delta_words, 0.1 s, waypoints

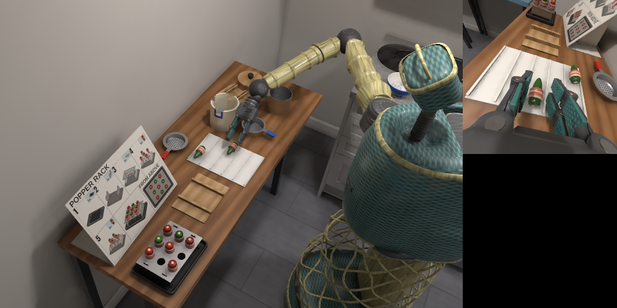R 106 1387 1361, -40 59 -70, -87 -1 49, 38. Base. Camera 1464, 5 74 67, 100 -6 0

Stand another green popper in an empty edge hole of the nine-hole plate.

R down 2 tipaway 0 B500500501
